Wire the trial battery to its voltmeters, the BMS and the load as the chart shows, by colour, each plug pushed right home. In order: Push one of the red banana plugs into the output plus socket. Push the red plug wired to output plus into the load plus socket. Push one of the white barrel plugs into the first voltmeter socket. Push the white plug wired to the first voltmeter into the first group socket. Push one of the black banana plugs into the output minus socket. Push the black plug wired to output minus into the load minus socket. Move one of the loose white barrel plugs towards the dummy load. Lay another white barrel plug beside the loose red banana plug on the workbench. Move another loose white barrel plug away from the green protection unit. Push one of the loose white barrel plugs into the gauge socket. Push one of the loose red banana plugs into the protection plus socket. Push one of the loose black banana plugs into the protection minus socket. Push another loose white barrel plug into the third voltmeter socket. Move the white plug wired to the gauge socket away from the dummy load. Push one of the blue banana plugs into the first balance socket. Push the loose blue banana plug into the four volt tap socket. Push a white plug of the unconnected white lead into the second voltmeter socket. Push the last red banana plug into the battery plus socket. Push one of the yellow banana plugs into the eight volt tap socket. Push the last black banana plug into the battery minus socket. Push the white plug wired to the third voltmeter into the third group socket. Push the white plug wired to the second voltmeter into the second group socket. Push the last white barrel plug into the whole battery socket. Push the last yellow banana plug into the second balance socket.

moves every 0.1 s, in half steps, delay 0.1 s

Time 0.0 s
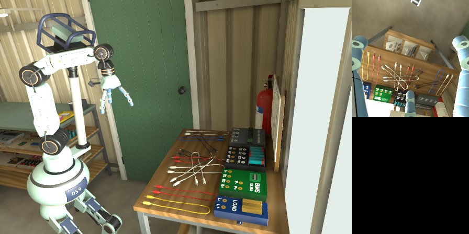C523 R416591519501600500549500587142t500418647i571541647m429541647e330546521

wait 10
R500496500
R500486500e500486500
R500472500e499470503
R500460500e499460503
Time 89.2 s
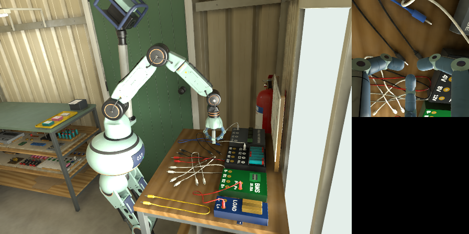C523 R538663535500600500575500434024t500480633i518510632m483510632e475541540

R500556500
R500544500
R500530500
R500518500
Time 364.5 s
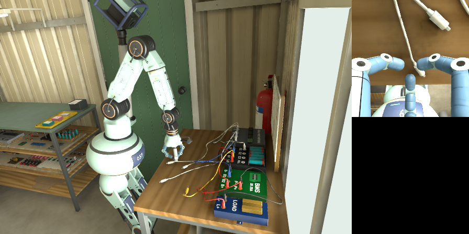C523 R483675516499600500424499435024t500480633i517510632m483510633e458529528

R500518500
R500508500
hold
hold
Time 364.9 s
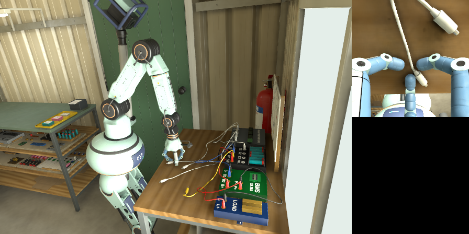C523 R483679516500600500424500435023t500480633i517510632m483510633e462532526

Rt500505500i496498501m505497500
hold
Ri496498500m505497500
Rt500504500i495498500m505497500
Rt500504500i495498500m505497500
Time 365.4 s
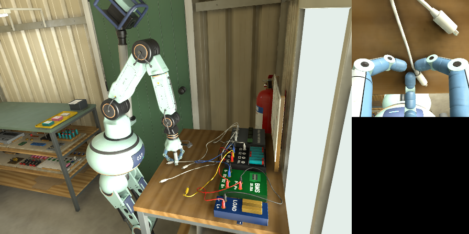C523 R483679516500600500424500435013t500485633i513508633m488507633e462532526

Rt500504500i495497500m505497500
Rt500504500i495497500m505497500
Rt500505500i499500499m501500499
Rt500505500i500500499
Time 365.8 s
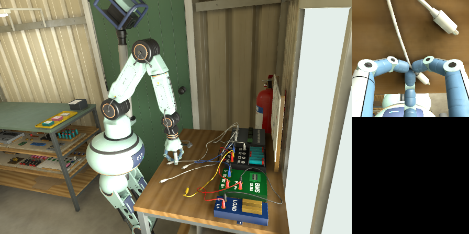C523 R483679516500600500424500435005t500490633i510505634m492504634e462532526

Rt500506500
Rt500506499
Rt500506499
Rt500503498i496497498m504497498
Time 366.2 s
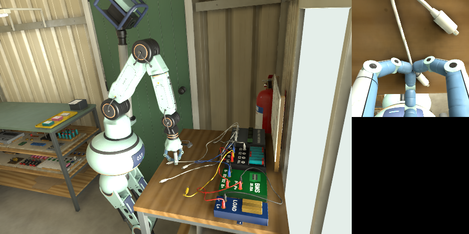C523 R483679516500600500424500435002t500495633i510507633m491506633e462532526

Rt500506495i491493494m509494494
Rt500510492i487490489m514491489
Rt500509493i488491490m511493491
Rt500506495i492494494m507496494
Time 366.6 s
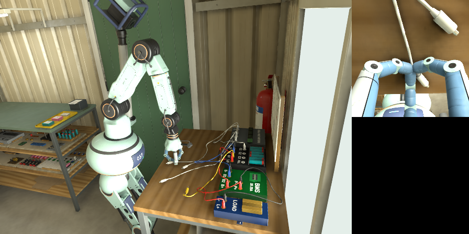C523 R483679516500600500424500435000t500496633i509507633m493504632e462532526

R500496500t500505496i494494495m506496496
R500488500
R500476500
R500466500
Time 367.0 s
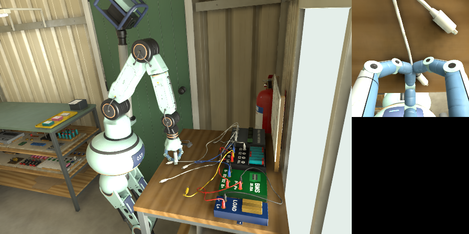C523 R483677516500600500424500435000t500496633i509507633m493504632e459530527

R500454500
R500446500
R500442500
R500442500t500506496i493494495m507496495
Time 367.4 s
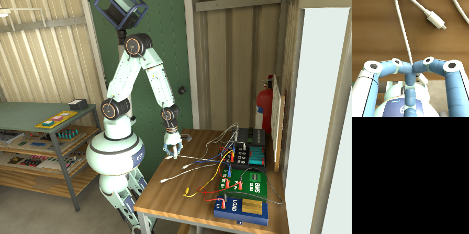C523 R483668516500600500424500435000t500496633i509507633m493504632e452525531

R500452500
R500466500i493495495m506497496
R502482499
hold
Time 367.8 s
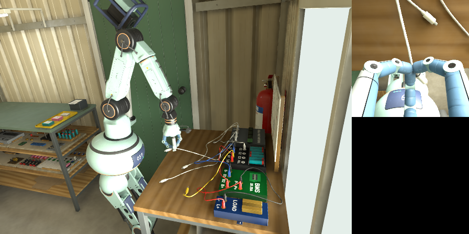C523 R482657516500600500424500435000t500496633i509507633m493504632e442519535

R500500500
hold
R501498502
R511490509499496496500
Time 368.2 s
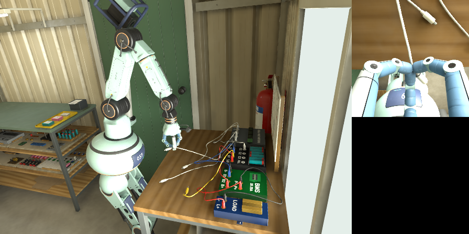C523 R483657516500600500424500435000t500496633i509507633m493504632e442519535

R526480517498492492500
R541464527499484488500
R558450535500478485500
R567446537502476487500i493494494m507496495
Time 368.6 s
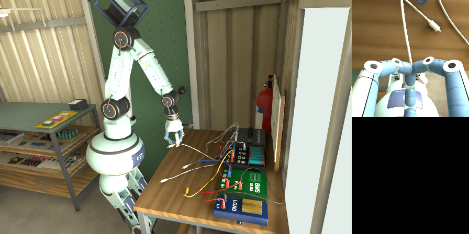C523 R490650521507600499430504429000t500496633i509507633m493504632e437516539

R574448530505474488500t500507495i491493493m508495494
R581448520508470491500t500508494i490493492m510495493
R584450511511470495500t500509493i489492491m511494492
R587454499513470494500t500510492i488491489m512493490
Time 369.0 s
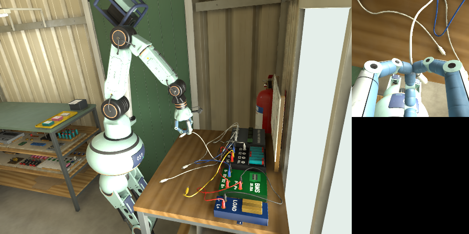C523 R507638527513599505447511416000t500496633i508506633m493504632e438517541

R590460486515472494500t500511491i487491488m513493489
R589466476517472493500
R589470470519472492500i487491489
R589476463519470488500t500511492
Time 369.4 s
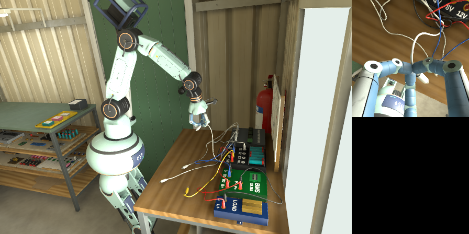C523 R526630524515597519467523408000t500496633i508506632m493504632e449522535

R590482459519468486500
R588492457520468484500
R587502456523464479500
R587518456524460474500
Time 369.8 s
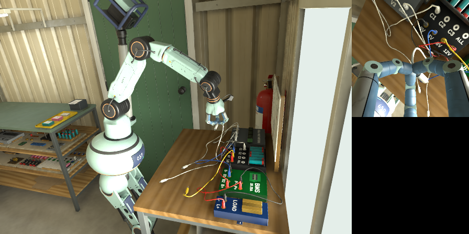C523 R543626517517592534490536407000t500496633i508506632m493504632e460531527

R582536459526460474500
R567562474524462476500
R550582487523468479500
R534586501519478486500
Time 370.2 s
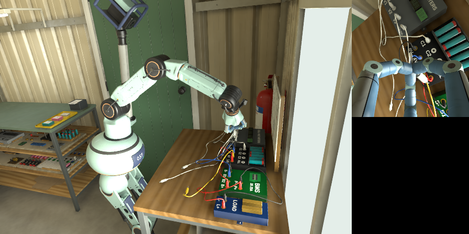C523 R562636509518580558528552420000t500496633i508506632m493504632e480560511

R521582506511486495500
R511570509506494500500t500509493i489492491m511494491
R507554508504498501500t500506496i493494495m508496495
R504536507502500501500t500505496i494495496m506497496
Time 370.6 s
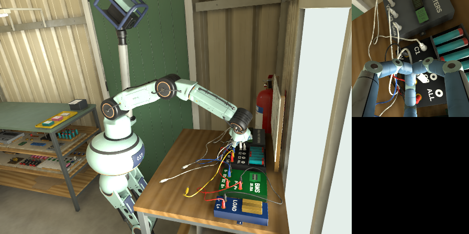C523 R566650511514574565537557427000t500496633i508506632m493504632e485573508

R501520504
R501510502
hold
hold
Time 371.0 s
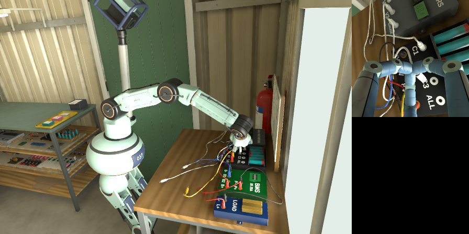C523 R566656512514573566537558428000t500495634i508506633m493504633e486577508

hold
R514508492
R527516484
R517518487t500507495i493495494m508496495
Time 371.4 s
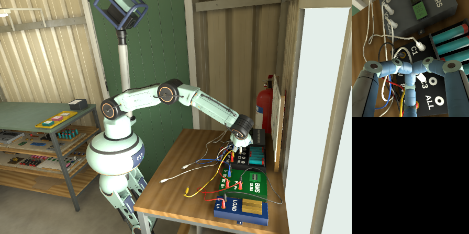C523 R568657510514574566537558428000t500495634i508506633m493504633e488583507

R503514495t500506495i494495495m507497495
R498512499
R498510501
R498510501
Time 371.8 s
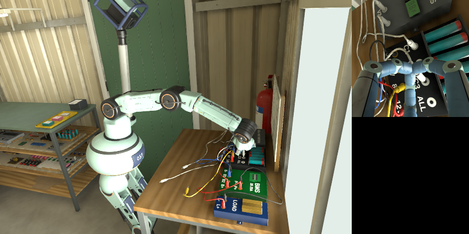C523 R569660509514574566537558428000t500495634i508506633m493504632e488586507

R498508499
R498504492
R500500485498500501500t500508495i492495494m508496495
R501498481488500503500t500509494i491494493m510495493
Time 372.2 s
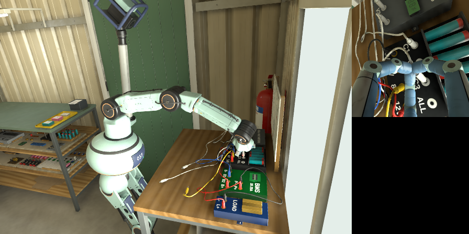C523 R569661509514574566537558428000t500495634i508506633m493503632e488586506

R500500479478500504500
R498502480471500507500t500506496i494496496m506497496
R497506484467500508500i495497496m505498497
R499510490465500508500
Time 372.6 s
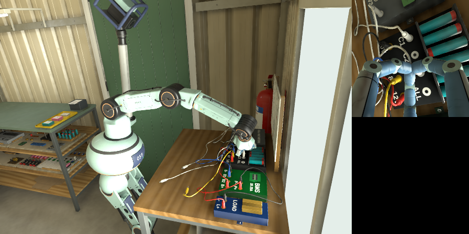C523 R569660505512582555536549420000t500495634i509505633m493503632e488582508

R499512496463500509500
R501510502463500509500
R501510504465500508500
R501510504469500507500
